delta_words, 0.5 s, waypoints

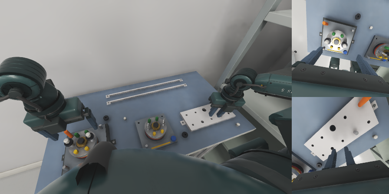R 325 454 303, -1 100 0, 99 1 -12, 26. L -222 340 164, 0 100 0, 95 -1 31, 107. Base. Camera 529, 0 74 67, 100 0 0

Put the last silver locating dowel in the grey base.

R right 66 down 8 away 28 cw 5 L right 0 B500500500
